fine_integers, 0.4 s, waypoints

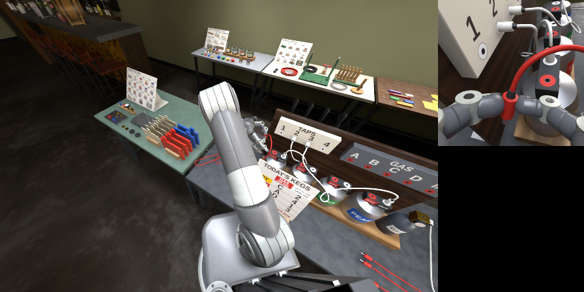R 542 -245 1037, -36 -84 -42, -85 48 -23, 10, tips 0 -19 157, 30 100 174, 0 14 159, -30 94 177. Base. Camera 15 141 1669, 62 -12 -77, -19 -98 0
54185,-24495,103748,9293,-19083,8911,992,0,-1927,15746,3034,10012,17443,0,1395,15891,-3034,9449,17651,0,0,0

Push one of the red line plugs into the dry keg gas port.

48668,-25672,107723,10959,-15062,8482,0,0,-546,14937,3034,9857,17468,0,-766,14579,-3034,9440,17658,1,0,0
